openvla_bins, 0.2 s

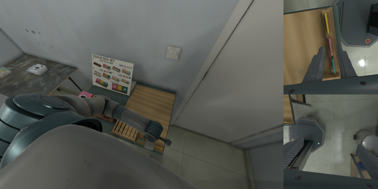R 436 158 239, 0 59 81, 86 42 -30, 128. L 55 318 709, 0 59 81, -34 76 -55, 28. Base. Camera 838, 0 -59 -81

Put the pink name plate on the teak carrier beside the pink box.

128 128 128 128 128 128 255 128 132 135 128 128 128 56 128 128 128
